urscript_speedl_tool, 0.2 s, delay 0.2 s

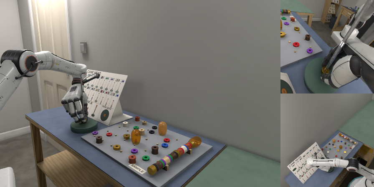R -298 377 976, 25 96 -12, -20 -7 -98, 20, tips 20 45 177, 34 87 178, 9 87 178, -15 61 80, -31 60 72. Base. Camera 429, 0 24 97, 100 0 0

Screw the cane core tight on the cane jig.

speedl(in_tool([-0.002, 0.002, -0.002, 0.09, 0.02, -0.32]), a=5)
rq_move(205)
set_thumb([0.004, -0.014, 0.003])
set_index([0.001, 0.017, 0.001])
set_middle([0.000, 0.006, 0.000])
set_ring([0.000, 0.000, 0.000])
set_little([0.000, 0.000, 0.000])
set_base([0.000, 0.000, 0.00])
